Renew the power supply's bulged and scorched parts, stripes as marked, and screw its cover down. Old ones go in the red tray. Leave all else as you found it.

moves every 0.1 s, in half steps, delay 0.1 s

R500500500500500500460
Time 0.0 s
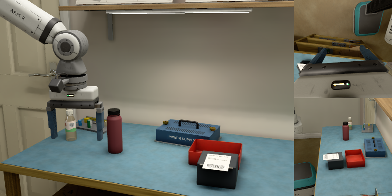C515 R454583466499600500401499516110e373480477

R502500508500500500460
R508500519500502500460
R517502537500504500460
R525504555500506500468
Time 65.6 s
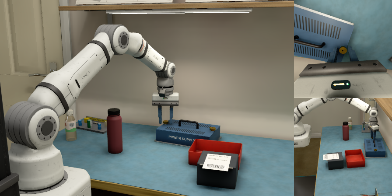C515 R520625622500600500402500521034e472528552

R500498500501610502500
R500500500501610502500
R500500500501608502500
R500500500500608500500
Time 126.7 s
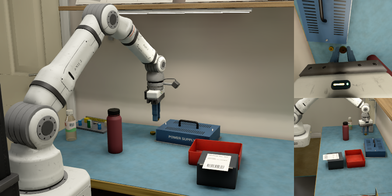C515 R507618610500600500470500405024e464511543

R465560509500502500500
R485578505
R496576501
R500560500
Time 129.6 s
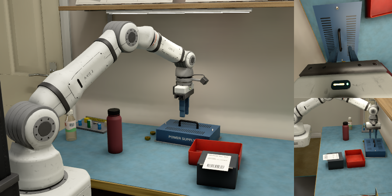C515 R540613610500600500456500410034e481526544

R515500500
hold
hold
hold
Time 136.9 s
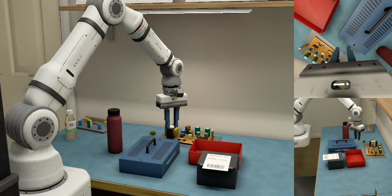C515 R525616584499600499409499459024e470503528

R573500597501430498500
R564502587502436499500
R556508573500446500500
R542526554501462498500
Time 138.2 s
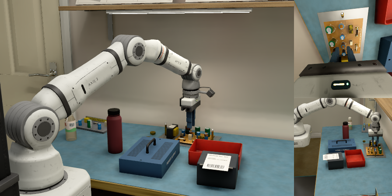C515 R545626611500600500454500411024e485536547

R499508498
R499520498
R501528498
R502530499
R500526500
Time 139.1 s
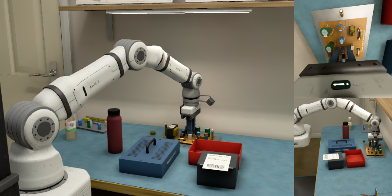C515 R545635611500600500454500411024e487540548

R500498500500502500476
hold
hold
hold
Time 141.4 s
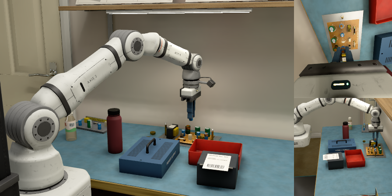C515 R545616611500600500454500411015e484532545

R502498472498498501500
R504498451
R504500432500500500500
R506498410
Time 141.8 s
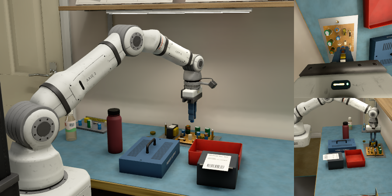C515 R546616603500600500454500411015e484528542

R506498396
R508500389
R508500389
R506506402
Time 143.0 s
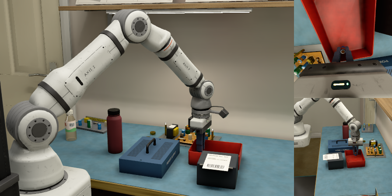C515 R549634564500600500454500411015e489516524

R500504500
hold
hold
hold
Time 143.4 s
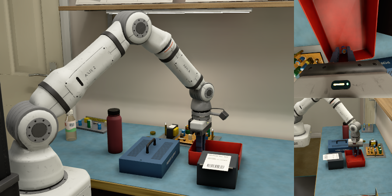C515 R549635564500600500454500411024e489517524

R500486500
R500470500
R498452501
R495442504499502498500
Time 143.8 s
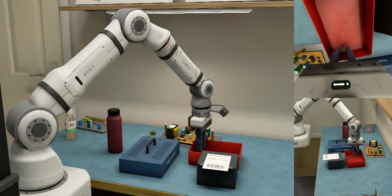C515 R548631564500600500454500411024e488515524

R481454514500508500500
R466474525500516500500
R446492542500526500500
R425498556500534500500
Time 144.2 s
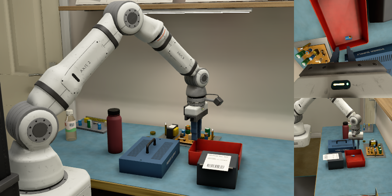C515 R543623568500600500446500416024e483510523

R411500566500538500500
R405500573502542501500
R402500576501544502500
R402500576501546502500
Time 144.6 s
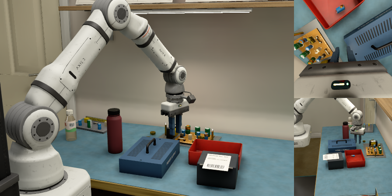C515 R524623583500600500424500435024e474506530

R401500574501546502500
R401498574502546499500
R402498576502544499500
R402500576501544502500
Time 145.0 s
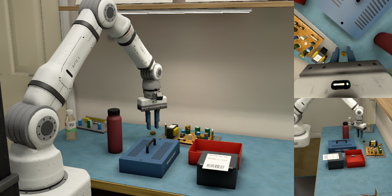C515 R502623600501600500406501465024e463506538

R403500573501546502500
R403500573501546502500
R401500574501544502500
R402500576501544502500
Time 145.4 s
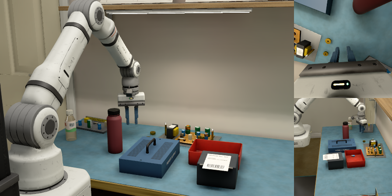C515 R481623616500600499400500498024e453508546

R401500574502546501500
R403500573502546501500
R408500570501542502500
R413500566500538500500
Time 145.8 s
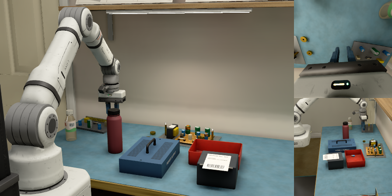C515 R459623632500600500405500532024e442513555

R430504552500532500500
R449508538501524502500
R471516521502514501500
R488522508
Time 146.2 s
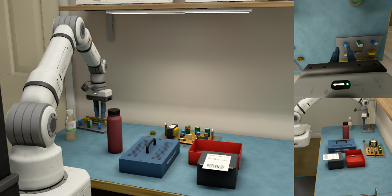C515 R446624643500600499414500551024e435520562

R497514503500502500500
hold
R500500500
hold
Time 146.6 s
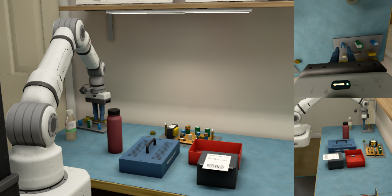C515 R445627644500600499415501553024e434522563

hold
R500500500
R500506500
R500514500
R500524500500498500500
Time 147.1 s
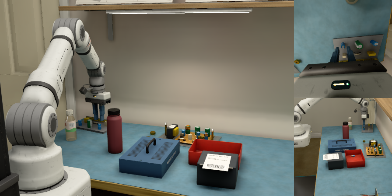C515 R445627643500600500415500553024e434523563

R500530500
R499530498
R499524498
R500514500
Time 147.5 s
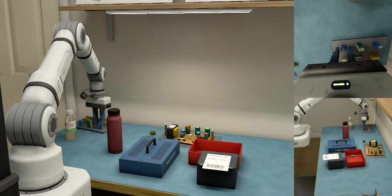C515 R445633643500600499415501552024e434525565

R500506500
hold
R500500500500500500476
hold
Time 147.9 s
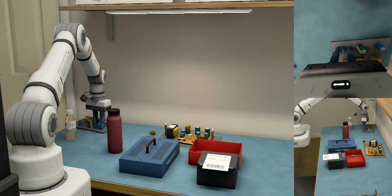C515 R445636643500600500415500552024e434526566

hold
hold
hold
hold
R500486500
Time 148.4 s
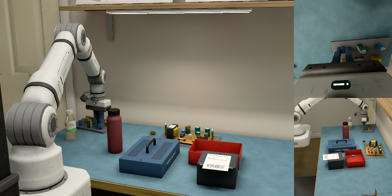C515 R445636643500600500415500552015e434527566

R501468498
R507446496500496500500
R517434495500492500500
R538440488500482500500
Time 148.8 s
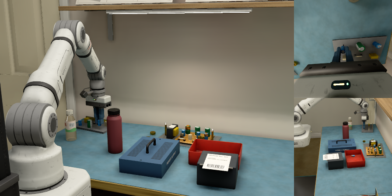C515 R445629643500600500414500551015e434523563

R561458480500472500500
R587478471500460500500
R607494466500452500500
R616498463500448500500
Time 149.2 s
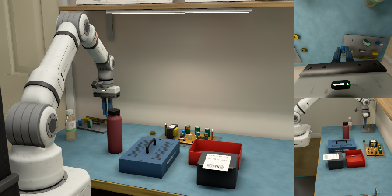C515 R458620639500600500405500532015e440517558

R618500462499446498500
R616500461499444498500
R616500461499444498500
R618500462499444498500
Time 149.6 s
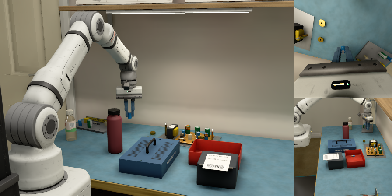C515 R483620631499600500400499492015e453517554

R618500462499444498500
R618500462499444498500
R618500460499444498500
R616498461499446498500
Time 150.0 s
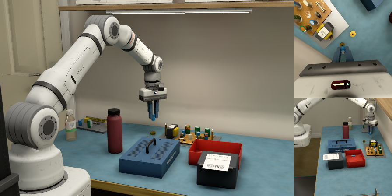C515 R509620623500600500413500452015e466521551

R614500463500446500500
R605500466500450500500
R591502470499456498500
R568504477499468498500
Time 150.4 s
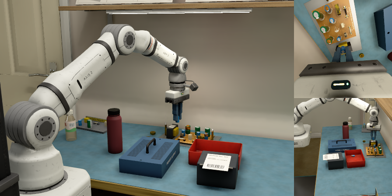C515 R534620615499600500438499421015e479528547

R547514484499478498500
R525536492500488500500
R510554497
R502552499
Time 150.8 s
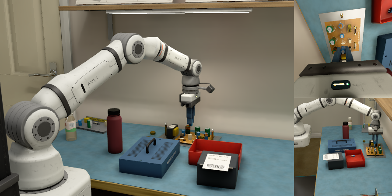C515 R545624611500600500454499411015e485535546

R500536500
R498516501
hold
R500500500
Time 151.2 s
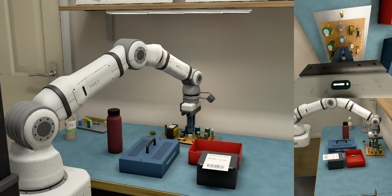C515 R545632611500600500454499411015e486539548

hold
hold
R498504499
R498510499
R498512501
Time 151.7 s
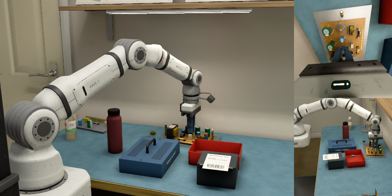C515 R545633611500600500454499411015e486539548

R500510500500498500500
R500508500
R499508498
hold
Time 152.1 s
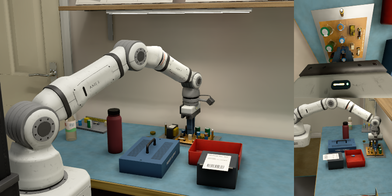C515 R545635611500600500454500411015e487541548

hold
R499510498
R499516498
R499522498
R499528498
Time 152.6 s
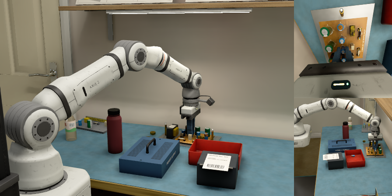C515 R545635611500600500454500411015e487541548

R499530498
R499528498
R499524498
R499516498
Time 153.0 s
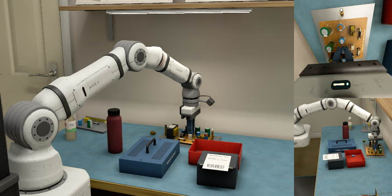C515 R545635611500600500454500411015e487541548

R499510498
R499506498
R499504498
hold
hold
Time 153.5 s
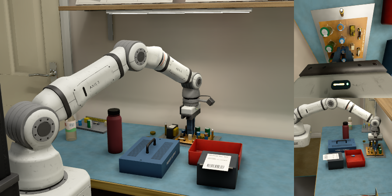C515 R545635611500600500454500411015e487541548

R499514498
R499524498
R499534498
R499542498
R499544498
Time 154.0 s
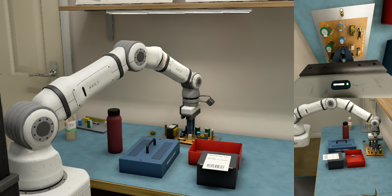C515 R545635611500600500454500411015e487541548

R499540498
R499530498
R499520498
R499510498
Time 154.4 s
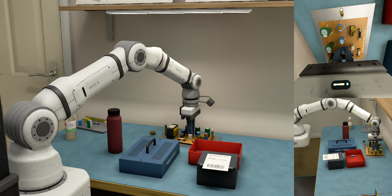C515 R545636611500600500454500411015e487541548

R499502498
R499500498500500500500
hold
hold
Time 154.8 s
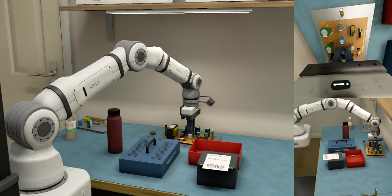C515 R545636611500600500454500411015e487541548

R499498498
R499496498
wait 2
R499496498500500500510
R499496498500500500509
hold
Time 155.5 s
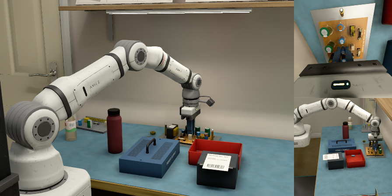C515 R545636611500600500454500411018e487540548

hold
R501492502
R500480500
R499464502500500500507
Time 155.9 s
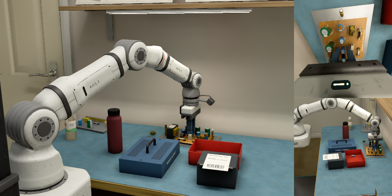C515 R545634611500600500454500411024e487540548

R498450509
R495454525
R492472544
R492490550
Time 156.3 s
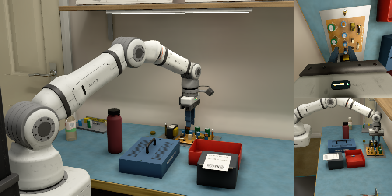C515 R545625615500600500454500411031e485538548

R494498542
R495498525
hold
hold
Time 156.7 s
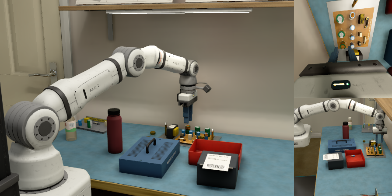C515 R543624622500600500454500411031e485546552

hold
R500510500
R501520502
R501530502
R501532502
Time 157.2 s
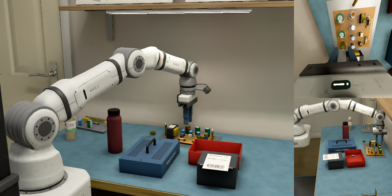C515 R544626622500600500454500411031e485548553

R500528500
R500520500
hold
R500504500
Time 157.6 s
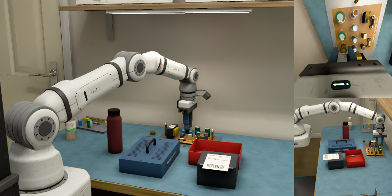C515 R544632623500600500454500411031e485551554

R499500498500500500469
hold
R500498500
hold
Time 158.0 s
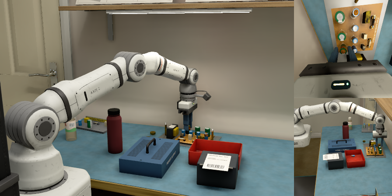C515 R544633622500600500454500411027e485551554

hold
hold
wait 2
R500494500
R500490500
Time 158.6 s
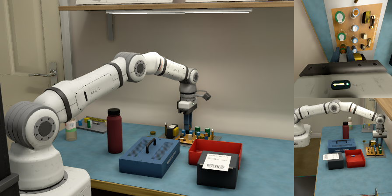C515 R544633622500600500454499411021e485551554

R500486500
R500484500
R500472500
R500458500
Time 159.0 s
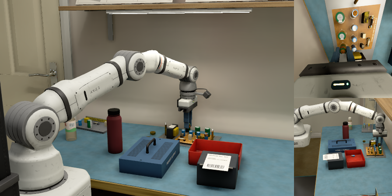C515 R544630623500600500454500411021e485549553

R499442498
R499436498
R500446500
R500464500
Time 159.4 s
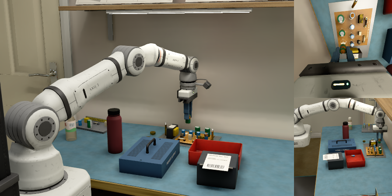C515 R544619622500600500454500411021e484545552

R498484501
hold
hold
hold
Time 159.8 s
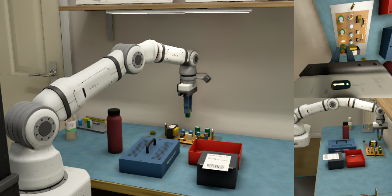C515 R543614623500600500454500411021e484544552

R502500487
R506500471
R512498448
R516498428
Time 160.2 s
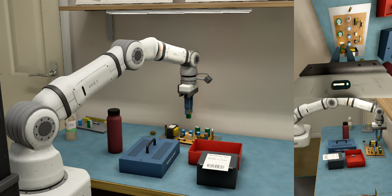C515 R544614618500600500454500411021e484540550

R520498406
R522498393
R522500387
R523500384
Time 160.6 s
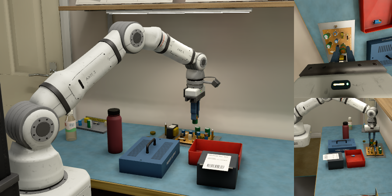C515 R549614598500600500454500411021e485525539

R523498384
R522498387
R520504400
R518514415
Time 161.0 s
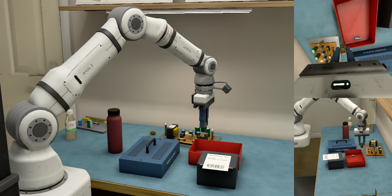C515 R554614573500600501454500411021e486514526

R513534440
R506554465
R504568486
R501568498
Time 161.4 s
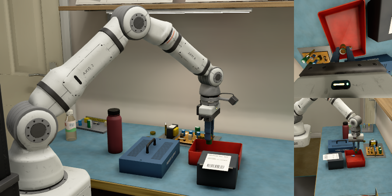C515 R556623561500600500454500411021e489513520

R500552500
R500532500499502498510
R500516500
R500504500500500500500
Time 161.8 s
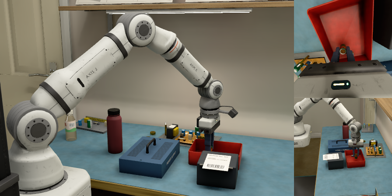C515 R556633561500600500454500411021e492518522

hold
hold
hold
hold
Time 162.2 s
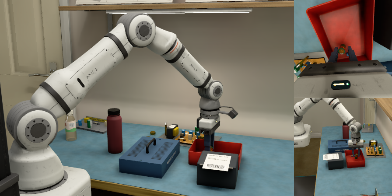C515 R556633561500600500454500411031e492518522

R500486500
R498472501
R498456501
R496452501500502500500
